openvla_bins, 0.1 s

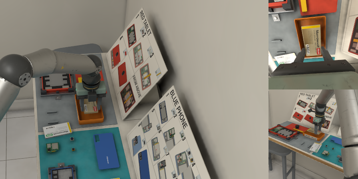R -175 70 1613, -9 71 70, 97 -9 22, 55. Base. Camera 2106, 9 -71 -70

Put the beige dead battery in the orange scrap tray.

126 133 133 128 128 128 105 128 128 128
